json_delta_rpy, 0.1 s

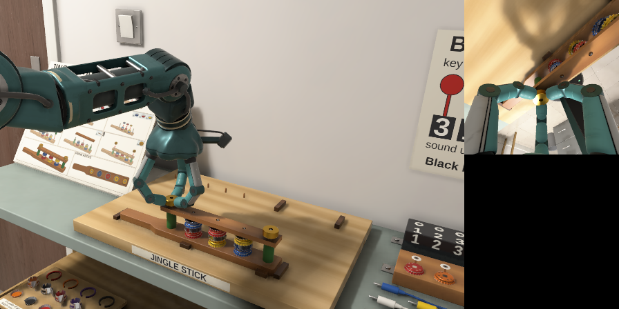R 534 -53 87, -10 -3 -99, -94 -33 10, 19, tips 0 -18 135, 14 8 135, -17 10 136. Base. Camera 17 -461 414, 82 46 -33, 50 -86 5

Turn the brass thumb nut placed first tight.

{"arm": {"rotation": {"roll": -0.1, "pitch": -0.1, "yaw": -1.3}, "grip": 0.03}}
